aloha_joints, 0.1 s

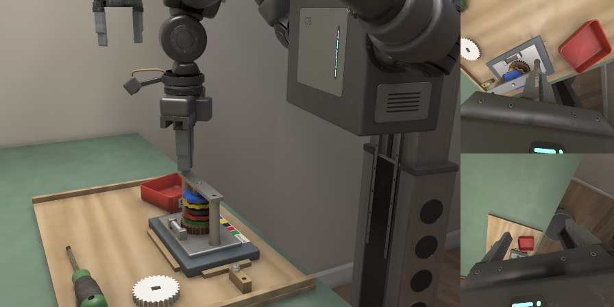R joints 144 19 -136 94 -63 48 -159, 530 -240 1169, 0 0 -100, -71 -70 0, 110. L joints 114 23 -109 119 -72 15 157, 456 159 985, 0 0 -100, -45 -89 0, 10. Torso joints 708. Camera 589 906 1239, -26 -92 -30, -96 27 0
[1.993, 0.410, -1.900, 2.071, -1.250, 0.265, 2.738, 0.09, 2.514, 0.339, -2.376, 1.649, -1.108, 0.838, -2.777, 1.00, 0.708]

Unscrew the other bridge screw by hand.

[1.986, 0.413, -1.889, 2.070, -1.260, 0.263, 2.876, 0.22, 2.515, 0.340, -2.376, 1.650, -1.108, 0.838, -2.776, 1.00, 0.708]
